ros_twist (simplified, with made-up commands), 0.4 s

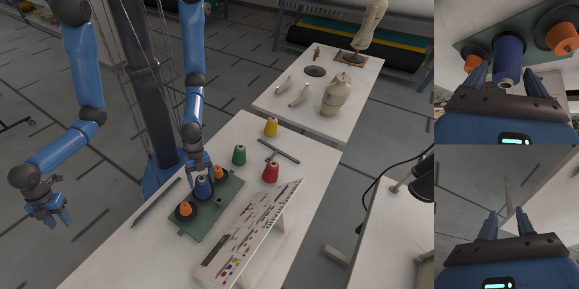R 434 -551 134, 19 -8 -98, 40 92 0, 40. L 550 -48 114, 37 -8 -93, 21 98 0, 76. Base. Camera 1010 -264 884, -57 36 -74, 55 84 -1

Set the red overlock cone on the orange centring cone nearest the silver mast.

right_twist: {linear: {x: 0.000, y: 0.000, z: 0.000}, angular: {x: 0.00, y: 0.00, z: 0.00}}
right_gripper: {position: 0.040}
left_twist: {linear: {x: 0.015, y: 0.052, z: 0.135}, angular: {x: 0.00, y: 0.00, z: 0.00}}
left_gripper: {position: 0.090}
cmd_vel: {linear: {x: 0.000, y: 0.000}, angular: {z: 0.000}}
